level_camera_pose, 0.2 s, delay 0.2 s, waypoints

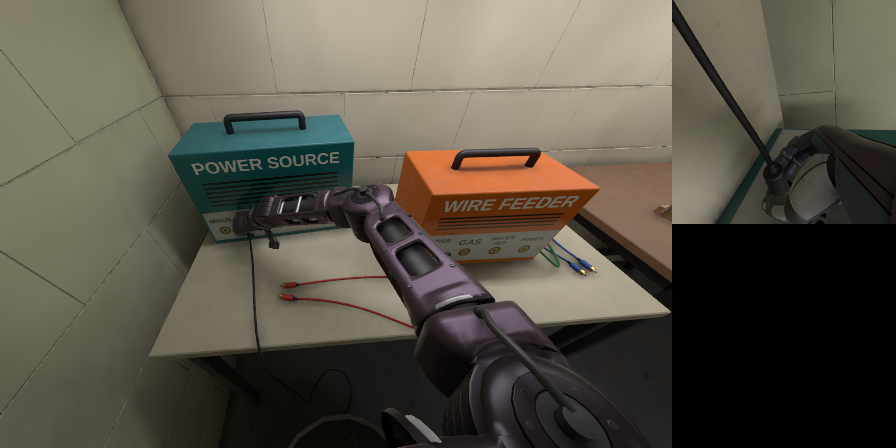R -268 497 501, -10 78 61, -99 0 -15, 30, tips 13 19 104, 21 61 106, 5 61 105, -9 36 48, -19 36 44. Base. Head -28 43. Camera 1363, 0 68 73, 100 0 0
R433624375490578561401500485030t500500500i500500500m500500500r500500500l500500500 B500500500 E500500

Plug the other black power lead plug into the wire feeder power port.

R434622373491579561401500485031t500498500i499500499m500499500r500498506l501497506 E501500
